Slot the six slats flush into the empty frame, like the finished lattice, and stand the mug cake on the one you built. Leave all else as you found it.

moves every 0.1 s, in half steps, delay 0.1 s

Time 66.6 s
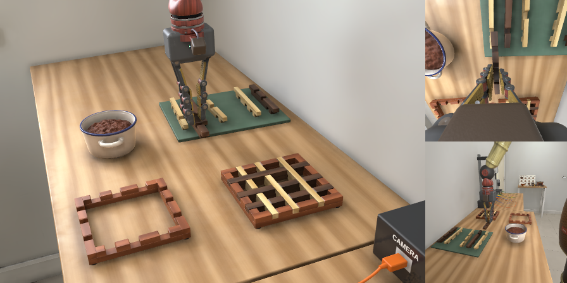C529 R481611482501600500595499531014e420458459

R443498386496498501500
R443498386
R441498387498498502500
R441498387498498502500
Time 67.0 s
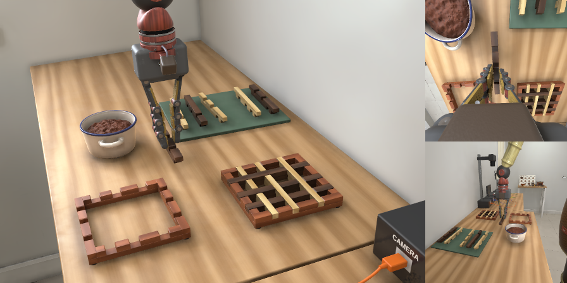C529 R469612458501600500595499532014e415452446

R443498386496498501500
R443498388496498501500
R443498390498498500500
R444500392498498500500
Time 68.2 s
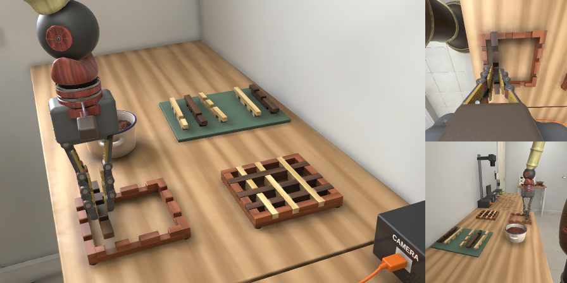C529 R448616415501600497594500534014e410449422

hold
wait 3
R499498504
hold
R496496503
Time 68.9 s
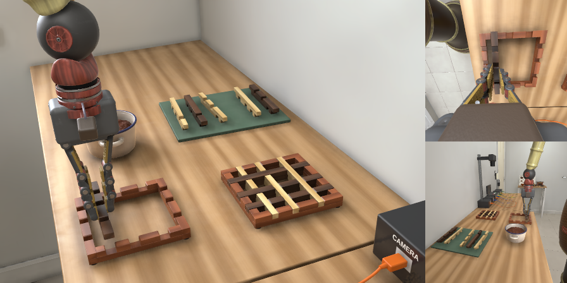C529 R448616416501600497594500534014e410449422

hold
hold
hold
hold
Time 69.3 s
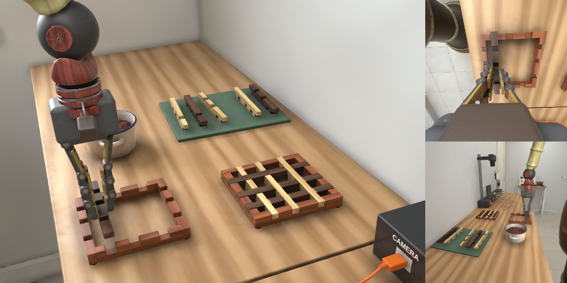C529 R448616416501600497594500534014e410449422

hold
R497500496502500498500
R495502495503500493500
R495504495
R495506497
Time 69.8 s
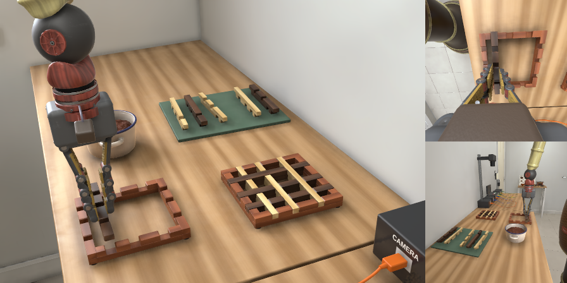C529 R447617415504600499594497535014e410449421

R498510500
R498510502498500498500
R498508502
R496506503
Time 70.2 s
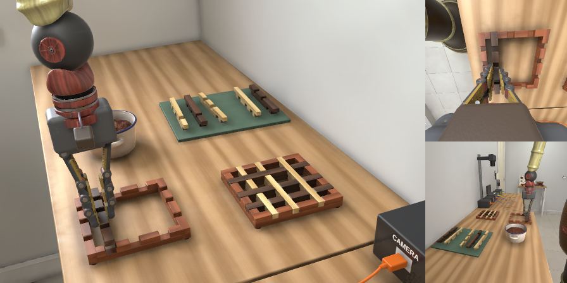C529 R447619415504600498594497535014e411451421

R496504501
R496502501
R496502501
R498504500502500502500
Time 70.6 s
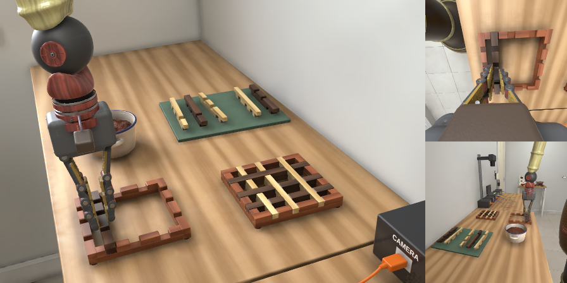C529 R447621415504600498594497535014e412452421

R498504500504500501500
R500504498504500501500
R498502498504500501500
R498500500
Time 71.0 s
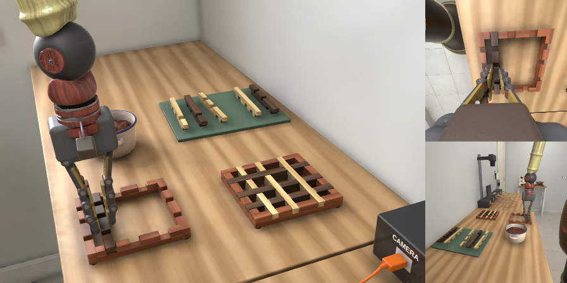C529 R447622415503600501594497534014e414454419

hold
hold
R498498500500500500510
R498498500500500500505
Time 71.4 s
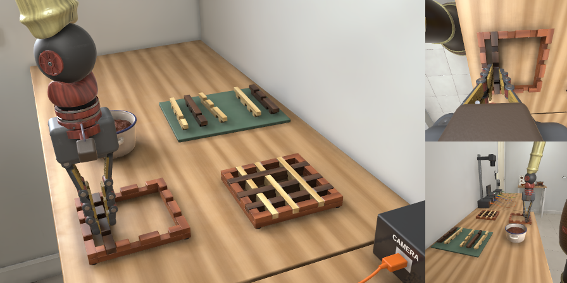C529 R447623415503600501594497534014e414454419

hold
hold
hold
hold
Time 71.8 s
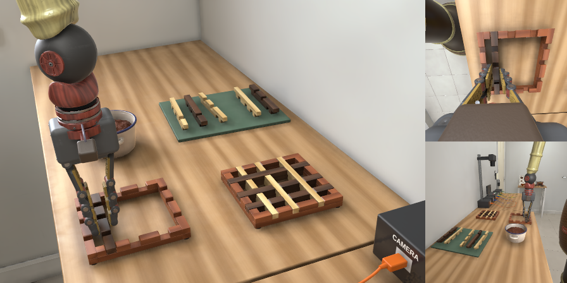C529 R447623415503600501594497534019e414454419

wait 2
R498484500
R498472502
R503462516
R508462535
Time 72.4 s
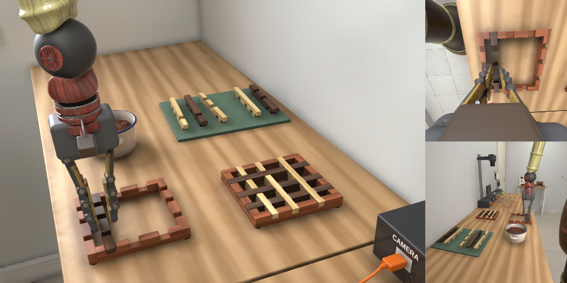C529 R448619415503600501594497534019e411450420

R522466567
R534476595
R541486612
R542492618
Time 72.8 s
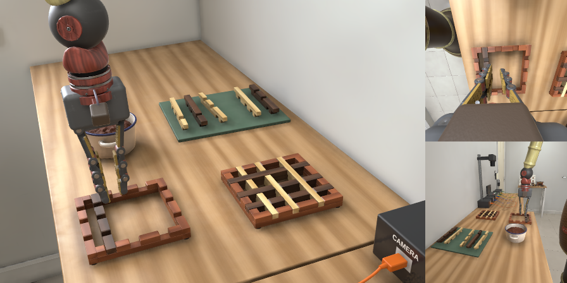C529 R454613431503600500594497534019e411448433

R540496619500498502500
R540496619
R540498619
R542496620
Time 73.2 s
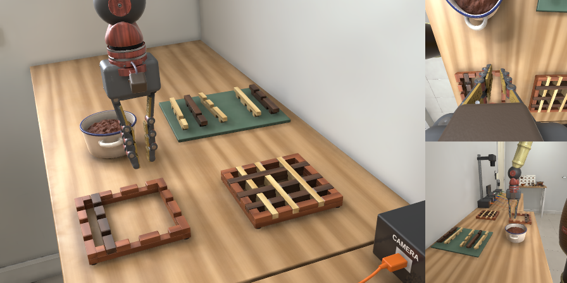C529 R463613456501600499594499535019e415451448

R542496620
R542498620
R542498620502498500500
R542498618
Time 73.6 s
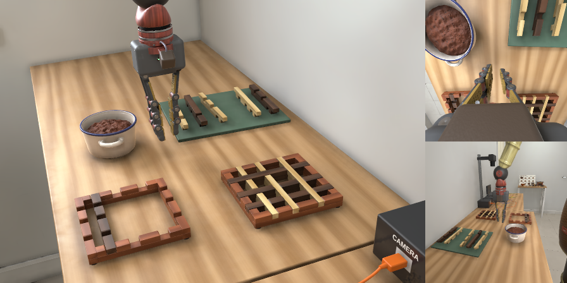C529 R472613481501600499594499535019e418457462

R544496618
R544498618
R542498616
R541500612
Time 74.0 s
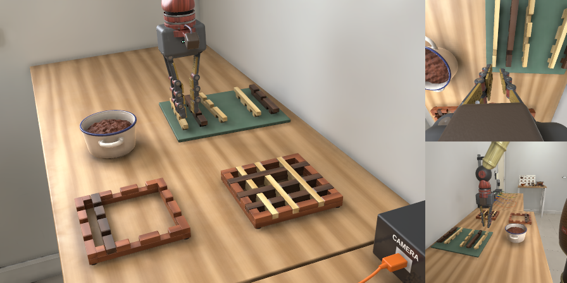C529 R482613507501600499593499536019e421465475

R536500599502498500500
R529502582
R521506559
R515508538
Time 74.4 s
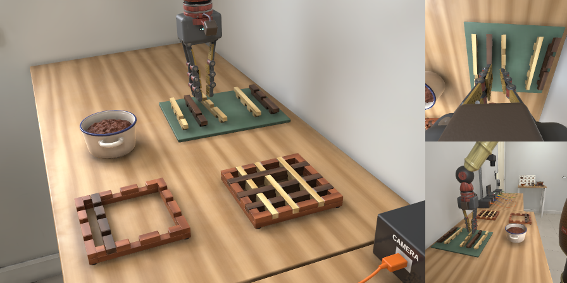C529 R489614527501600499593500537019e423474484

R507508515
R502504502
R499502496
hold
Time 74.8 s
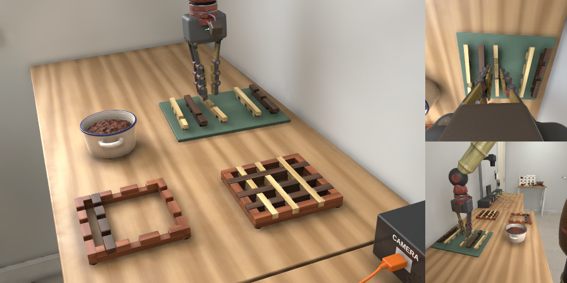C529 R490616531501600500593499537019e424477486

hold
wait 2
R501496496
R501496494
hold
